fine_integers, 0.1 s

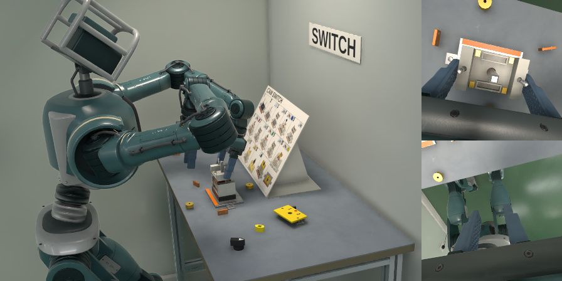R 276 -120 1023, -17 -1 -99, 0 -100 1, 33. L 418 63 899, -35 0 -94, 0 100 0, 88. Base. Camera 29 -1456 1586, 21 91 -35, 97 -25 -7
27649,-11982,102267,31243,4,-2677,3336,41847,6319,89860,5,-27800,-26,8772,0,0,0

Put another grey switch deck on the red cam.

27636,-11990,102258,31244,4,-2676,3336,41929,6268,88861,2,-27826,-25,7787,-11,1,0
